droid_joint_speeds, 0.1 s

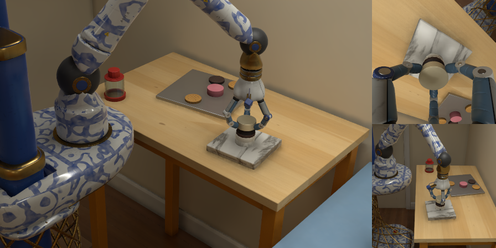R joints 31 30 -12 104 8 48 -142, 409 -294 83, -1 1 -100, -9 100 1, 51, tips 0 -34 137, 29 16 137, -29 16 137. Torso joints 544. Base. Camera -833 -1160 983, 64 57 -52, 67 -74 2

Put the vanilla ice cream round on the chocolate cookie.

[0.01, 0.06, 0.02, 0.04, 0.01, -0.10, -0.01, 0.75, 0.000, 0.000, 0.000, 0.000, 0.000, 0.000, 0.000, 0.000, 0.000, 0.000, 0.000, 0.000, 0.00]
